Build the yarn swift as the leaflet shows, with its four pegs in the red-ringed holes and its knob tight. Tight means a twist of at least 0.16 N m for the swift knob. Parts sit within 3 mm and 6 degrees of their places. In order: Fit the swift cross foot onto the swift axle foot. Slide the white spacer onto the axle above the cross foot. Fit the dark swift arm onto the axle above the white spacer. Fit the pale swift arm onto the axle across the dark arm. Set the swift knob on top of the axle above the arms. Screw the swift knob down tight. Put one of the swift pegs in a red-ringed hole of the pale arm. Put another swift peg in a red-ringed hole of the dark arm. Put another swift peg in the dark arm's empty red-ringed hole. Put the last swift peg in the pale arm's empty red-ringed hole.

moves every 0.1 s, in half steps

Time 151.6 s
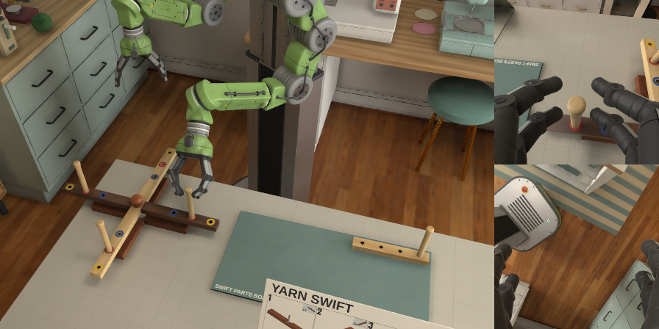C546 R414731577499600494401498483126t518426647i518574647m482574647r482426647e465699627 L460741467484564424402500520029t518522647i518478647m482477647r482523647e532722552

L505454528503498500500
L505448512508496499500
L505434478517490501500
L509424445526486503500
L523420420528482507500
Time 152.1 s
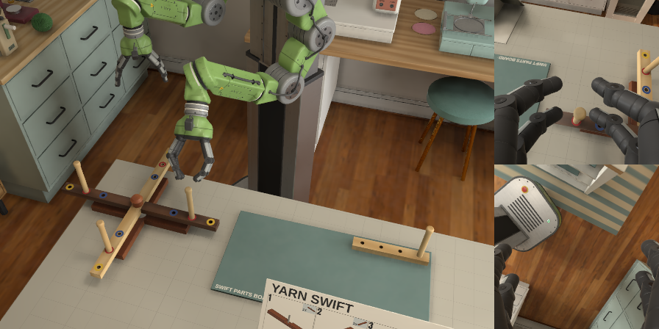C546 R415731577499600494401498483126t518426647i518574647m482574647r482426647e465699627 L462724464488573432401496513029t518522647i518478647m482477647r482522647e524718547

L544424409526480509500
L569436409522480511500
L587448414515480513500
L603462424510480513500
L613474433504482514500
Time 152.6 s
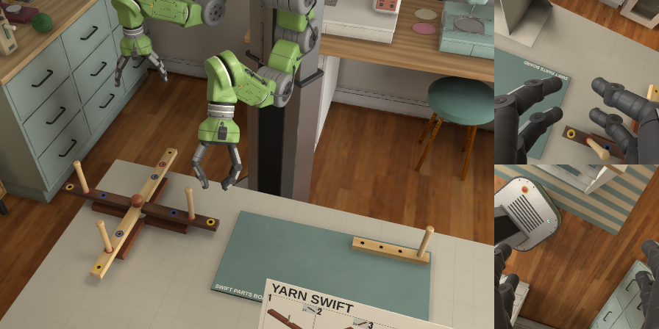C546 R415731577499600494401498483126t518426647i518574647m482574647r482426647e466699627 L483710444490581442402484494029t518522647i518478647m482477647r482522647e516709531

L618488443501482511500
L622496451498482509500
L626506459496482507500
L626512467492482506500
L627520479492480504500
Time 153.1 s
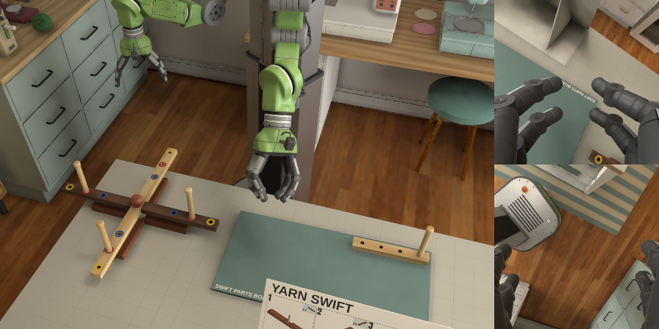C546 R414731577499600494401498483126t518426647i518574647m482574647r482426647e465699627 L515710434492578438405475480029t518522647i518478647m482477647r482522647e524710529

L628526487493478499500
L627532494492476494500
L623536499492474491500
L621540508495472488500
L622544513496472483500
